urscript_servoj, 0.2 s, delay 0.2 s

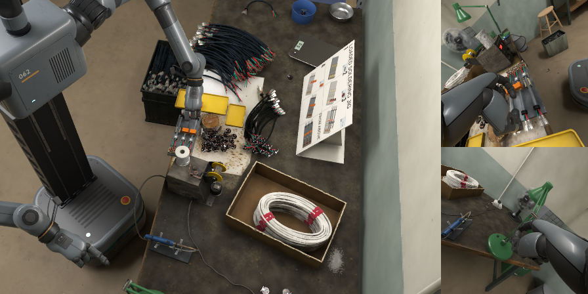R joints 8 81 -49 120 -7 -30 85, 519 -267 959, 27 5 -96, 94 19 27, 0, tips 35 77 94, 30 110 121, 6 40 64, -13 37 60. L joints -30 77 -15 106 112 -28 -73, 309 419 799, 1 -1 -100, -65 76 -1, 11, tips 17 -27 107, 26 -66 108, 6 -43 74, -13 -40 67. Torso joints 768. Base. Camera 1079 -409 2322, -32 44 -84, 76 64 4
servoj([0.1479, 1.4169, -0.8619, 2.0990, -0.1174, -0.5213, 1.4754]) # right
rq_move(255) # right
set_thumb([0.035, 0.077, 0.094]) # right
set_index([0.030, 0.110, 0.121]) # right
set_middle([0.006, 0.040, 0.064]) # right
set_ring([-0.013, 0.037, 0.060]) # right
servoj([-0.5187, 1.3511, -0.2662, 1.8519, 1.9592, -0.4961, -1.2828]) # left
rq_move(225) # left
set_thumb([0.017, -0.027, 0.107]) # left
set_index([0.026, -0.066, 0.108]) # left
set_middle([0.006, -0.043, 0.074]) # left
set_ring([-0.013, -0.040, 0.067]) # left
set_torso([0.768])
set_base([0.000, 0.000, 0.0000])

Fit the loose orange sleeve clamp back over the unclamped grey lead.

servoj([0.1467, 1.4122, -0.8627, 2.0940, -0.1215, -0.5198, 1.4754]) # right
set_thumb([0.035, 0.077, 0.095]) # right
set_index([0.030, 0.109, 0.121]) # right
set_middle([0.006, 0.041, 0.065]) # right
servoj([-0.5315, 1.2556, -0.1227, 1.5838, 2.1116, -0.7455, -1.5617]) # left
set_thumb([0.017, -0.026, 0.107]) # left
set_index([0.025, -0.066, 0.108]) # left
set_ring([-0.013, -0.040, 0.066]) # left
set_torso([0.769])
set_base([0.000, 0.000, -0.0003])
